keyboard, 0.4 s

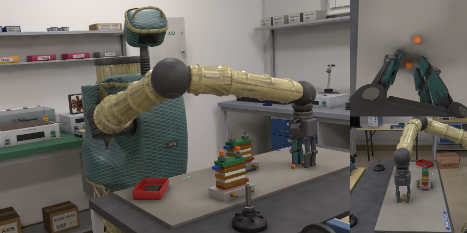R 417 382 1355, 0 100 0, -56 0 83, 36. Camera 410, -1 15 99, 100 6 0

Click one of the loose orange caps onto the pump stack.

> d1 x36
